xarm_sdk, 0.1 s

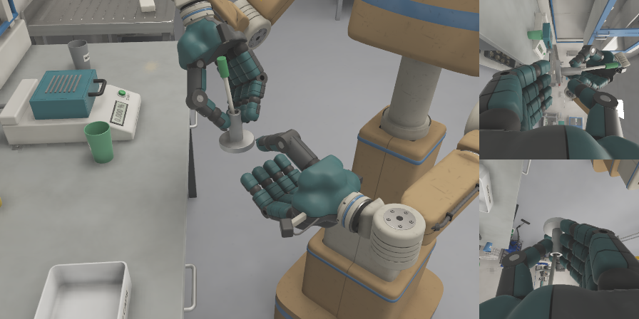R 527 -158 317, 13 57 -81, -97 23 1, 13, tips 0 -26 179, 43 12 184, 14 12 184, -14 12 184, -43 12 184. L 550 -53 270, -14 -99 -7, -1 -7 100, 33, tips 0 32 181, 43 -28 184, 14 -28 184, -14 -28 184, -43 -28 184. Camera 1064 325 783, -59 -51 -63, -66 75 0
right.set_servo_cartesian([527.4, -158.4, 316.9, 179.6, 35.9, -103.6])
right.set_gripper_position(68)
right.move_thumb(0.0, -26.2, 179.0)
right.move_index(42.7, 12.2, 183.6)
right.move_middle(14.2, 12.1, 183.6)
right.move_ring(-14.2, 12.3, 183.6)
right.move_little(-42.7, 12.1, 183.6)
left.set_servo_cartesian([549.8, -53.0, 270.4, 94.1, 0.1, -7.9])
left.set_gripper_position(182)
left.move_thumb(0.0, 31.6, 180.6)
left.move_index(42.7, -27.7, 183.6)
left.move_middle(14.2, -27.7, 183.6)
left.move_ring(-14.2, -27.7, 183.6)
left.move_little(-42.7, -27.7, 183.6)

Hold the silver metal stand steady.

right.set_servo_cartesian([527.0, -158.6, 318.0, 179.7, 36.0, -103.5])
right.set_gripper_position(0)
right.move_thumb(0.0, -3.1, 170.0)
right.move_index(42.7, 1.0, 179.0)
right.move_middle(14.2, 0.9, 179.0)
right.move_ring(-14.2, -1.1, 177.2)
right.move_little(-42.7, 0.9, 179.0)
left.set_servo_cartesian([547.3, -68.7, 266.3, 94.5, 0.6, -7.9])
left.set_gripper_position(172)
left.move_thumb(0.0, 31.5, 180.7)
left.move_index(42.7, -26.7, 183.7)
left.move_middle(14.2, -26.7, 183.7)
left.move_ring(-14.2, -26.7, 183.7)
left.move_little(-42.7, -26.7, 183.7)
